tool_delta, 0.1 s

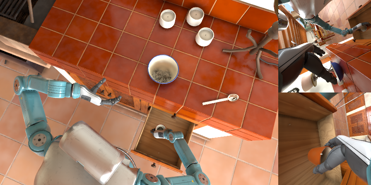R 135 1429 115, 15 91 39, -97 21 -10, 69, tips 15 -1 125, 21 83 125, 4 83 125. L -133 882 251, 71 43 56, -62 0 78, 95, tips 15 8 124, 21 -102 126, 5 -102 126. Camera 1857, -1 97 26, 100 1 0

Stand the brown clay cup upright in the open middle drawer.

R515509526500500500485t500508501i499490499m500494499 L500500500500500500501t500500500i500500500m500500500
